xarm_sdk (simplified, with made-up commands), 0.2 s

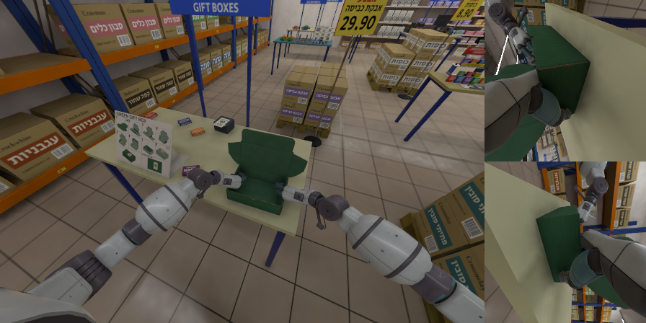R 671 -142 821, 77 11 -62, 1 98 19, 16, tips 23 48 152, 29 87 153, 6 82 154. L 723 122 817, 84 -6 -54, 14 99 10, 4, tips 23 -50 152, 30 -75 152, 6 -74 156. Base. Head 8 45. Camera 162 10 1499, 70 10 -71, 14 -99 0
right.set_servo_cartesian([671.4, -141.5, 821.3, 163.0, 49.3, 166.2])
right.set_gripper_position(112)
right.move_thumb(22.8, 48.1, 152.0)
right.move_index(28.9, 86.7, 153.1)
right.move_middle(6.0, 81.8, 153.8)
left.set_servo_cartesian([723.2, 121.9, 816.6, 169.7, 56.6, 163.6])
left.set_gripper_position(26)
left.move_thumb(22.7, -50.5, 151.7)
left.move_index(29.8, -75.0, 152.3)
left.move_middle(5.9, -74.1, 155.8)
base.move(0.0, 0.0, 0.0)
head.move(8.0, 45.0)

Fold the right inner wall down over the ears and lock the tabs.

right.set_servo_cartesian([670.6, -137.6, 815.3, 168.7, 47.0, 168.6])
right.set_gripper_position(3)
right.move_thumb(23.1, 75.0, 139.9)
right.move_index(29.5, 74.9, 150.5)
right.move_middle(5.9, 70.9, 150.4)
left.set_servo_cartesian([726.0, 121.7, 809.9, 169.1, 60.8, 162.5])
left.set_gripper_position(0)
left.move_thumb(25.3, -77.0, 139.7)
left.move_index(29.3, -65.8, 149.0)
left.move_middle(6.6, -58.5, 148.6)
base.move(-0.1, 0.0, 0.0)
